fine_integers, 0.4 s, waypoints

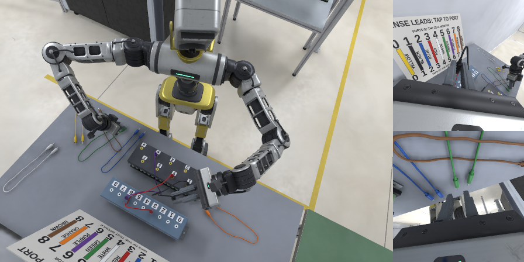R 240 -284 60, -44 23 -87, -46 -89 0, 23. L 585 74 390, 40 -85 -33, -91 -42 -4, 12. Base. Camera 717 92 1102, -46 0 -89, -19 98 9
23979,-28433,5951,-28379,6985,7561,2349,58536,7355,39019,18085,-12004,13153,1171,0,0,0

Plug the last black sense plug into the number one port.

23970,-28435,5952,-28378,6985,7571,2349,62173,6238,25011,17142,-10986,13767,0,1,-7,3
